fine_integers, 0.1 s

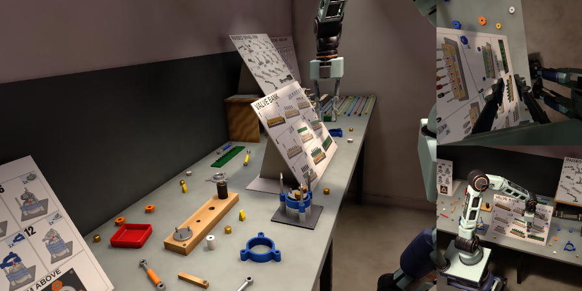R 345 -285 163, 0 1 -100, -100 -6 0, 29. Base. Camera 167 706 411, 50 -80 -31, -86 -49 -12
34456,-28505,16287,-22818,21578,112,2853,0,0,0

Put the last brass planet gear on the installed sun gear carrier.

34603,-34075,16107,-22115,22403,-2,2911,-8,16,0
